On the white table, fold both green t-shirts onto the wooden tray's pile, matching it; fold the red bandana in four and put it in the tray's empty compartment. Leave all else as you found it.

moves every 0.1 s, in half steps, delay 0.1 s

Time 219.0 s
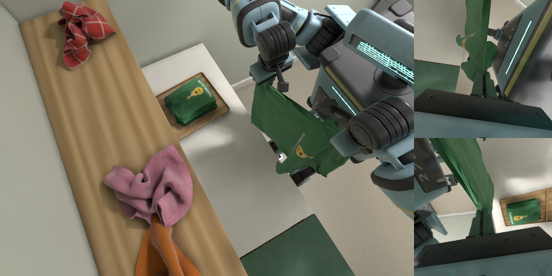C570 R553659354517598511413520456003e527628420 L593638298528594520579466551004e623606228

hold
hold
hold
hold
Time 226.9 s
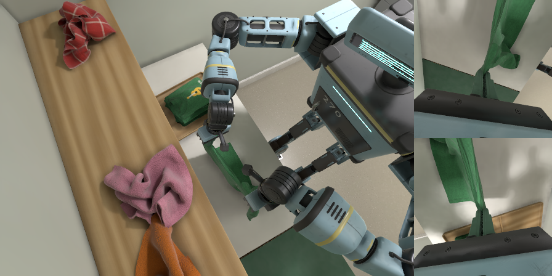C570 R506714322484598490417481448003e521655404 L541695264485598490584518551004e610632223

R471532482493498510500 L465538477492502512500e489518504
R472526480493498510500 L465538475492502512500
R474532481494498508500 L465542475492502512500
R472530480496498509500 L465538477492500512500
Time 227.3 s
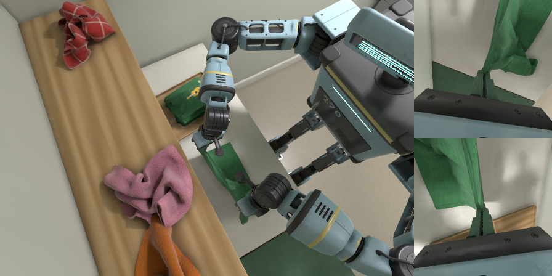C570 R499721318478596485419473448003e521659402 L534704259476596484583528548004e608635224

R473530483496498509500 L465538477492500512500
R475530484494498508500 L465540477492502512500
R475528484494498508500 L465542477493502510500
R475528484494498508500 L465540477493502510500
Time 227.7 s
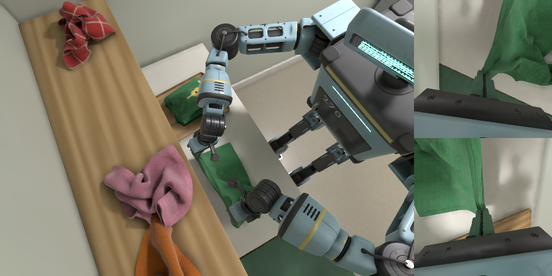C570 R494728314472594481421467448003e521663400 L526712253469593479581538545004e606641225

R475528484497500507500 L466538478494502508500
R476528484497500507500 L467538476494502508500
R477528483495498506500e501510483 L467538476494500508500
R476528484496500505500 L466540478494500508500
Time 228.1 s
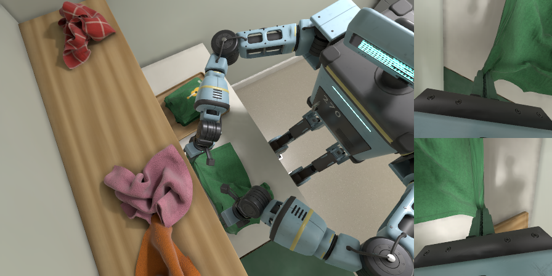C570 R488734310468592478424461448003e522667396 L518721248463590476579544542004e603647227

R476526484497500505500 L465540477495502506500
R478528485497500505500 L466542478495502506500
R478526485 L466540478495502506500
R478526485498500504500 L466538478495502506500
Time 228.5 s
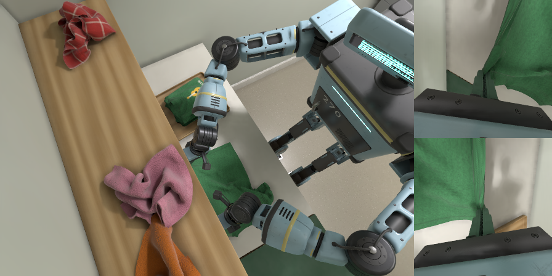C570 R483740307465590476425457449003e522669392 L511730243459587473577549540004e599653231

R478524485497500505500 L466538478496500505500
R480526486 L468542478496500505500
R479526488496500503500 L466540478496502505500
R480526486496500503500 L466540478496502505500
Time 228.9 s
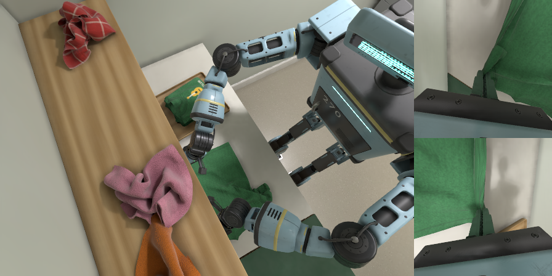C570 R479745304463589475426455450003e523673387 L504738239456585470576553538004e596661236

R479526488498502504500 L466540478495500506500
R480524486498500504500 L466542478495500506500
R482524487497500505500 L467540476496502505500
R484524488 L468538478496502505500
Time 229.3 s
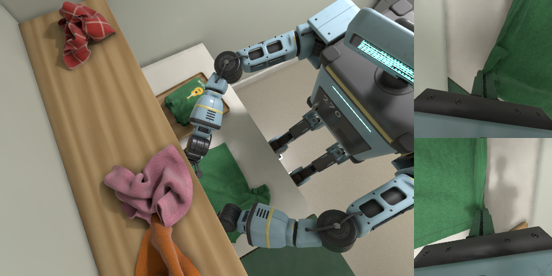C570 R474751301461588473427453451003e525676382 L497747234453582468575557535004e592670245

R486518491498500504500 L475532482496500505500
R489510495 L484522488
R494506499 L493510492498500504500
Le498504504
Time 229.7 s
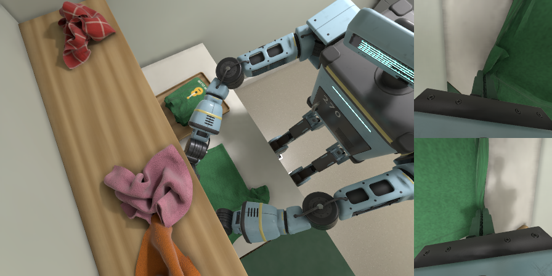C570 R471755299459587472428450451003e527679378 L491753230451581467574559533004e589680259

L500500496
hold
hold
hold
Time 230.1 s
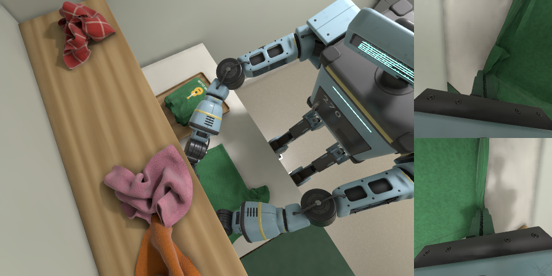C570 R471755299459587472428450451003e527679378 L491754230450580467573560533004e589680259

R500500500
R500498500499502502500 L500494500
R500496500499504502500 L504484502502500501500
R502492501501506503500 L509474504504502502500
R504490500502506505500 L516468508505502503500
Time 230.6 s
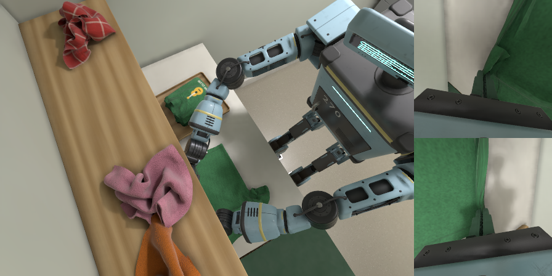C570 R471755299458586472428450452003e527679378 L491753230450580467573560533004e589678256

R506488501501508507500 L522464510507502503500
R505490503501508507500 L524466514509502504500
R505490504500508504500 L530472516507502503500
R506492505498506504500 L535478519
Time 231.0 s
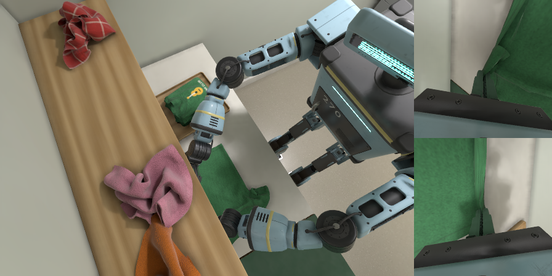C570 R472753299453585475428447456003e526678379 L495745232447580472572560535004e594669241

R508494506498504504500 L537482520
R511496505497502505500 L537486520
R511496505496502505500 L538490518
R511498505495502502500 L538494518
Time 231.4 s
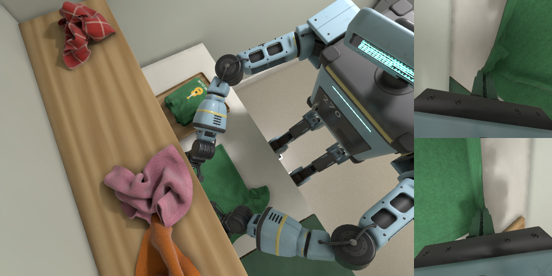C570 R474751300450583476428445459003e526678381 L502742236446580473572560536004e599663233

R509498504495502502500 L537500520498500499500
R509500504 L537506520e512490484
R509502504497502501500 L536512517e510494487
R508502506496504503500 L534518516501500498500
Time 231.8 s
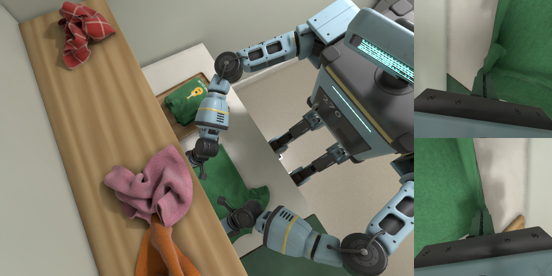C570 R476751301448581474428442462003e525678385 L511741241446580473572560535004e602661228

R509502504 L534522516
R511508505497502501500 L534530516501500498500
R509506504497502501500 L531530514501500498500
R508506506498502504500 L526532515502500496500
